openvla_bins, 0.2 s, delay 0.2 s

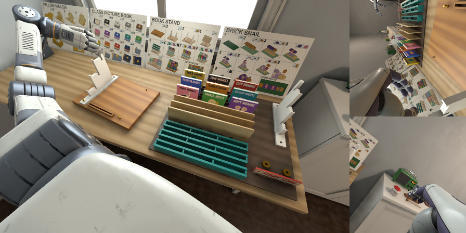R 594 191 324, 32 18 93, 50 -86 0, 96, tips 15 -12 123, 21 106 124, 4 106 125, -13 107 122, -28 104 102. L -360 -314 657, 37 -16 91, -87 -41 28, 28, tips 15 -25 124, 24 -68 125, 6 -68 125, -10 -40 66, -21 -39 60. Base. Head 37 52. Camera 571, 0 -61 -79

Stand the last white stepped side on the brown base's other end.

128 128 128 128 128 128 255 128 128 128 128 128 128 128 128 128 128 128 128 128 128 128 156 126 150 127 127 127 72 128 128 128 128 128 128 128 128 128 128 128 128 128 128 128 128 128 128 128 128
